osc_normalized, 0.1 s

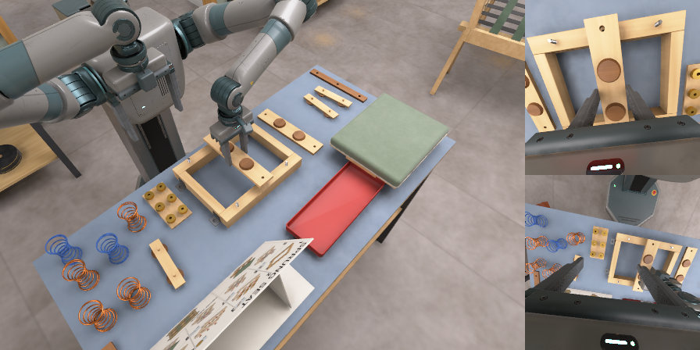R 415 -152 1192, 0 0 -100, 0 100 0, 128. L 491 25 947, 0 0 -100, -4 -100 0, 57. Base. Camera 1018 -389 1771, -41 41 -82, 73 68 -2

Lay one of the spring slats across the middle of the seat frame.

[0.000, 0.000, 0.000, 0.000, 0.000, 0.000, -1.00, 0.001, -0.004, -0.030, 0.000, 0.000, 0.000, 0.30, 0.000, 0.000, 0.000]
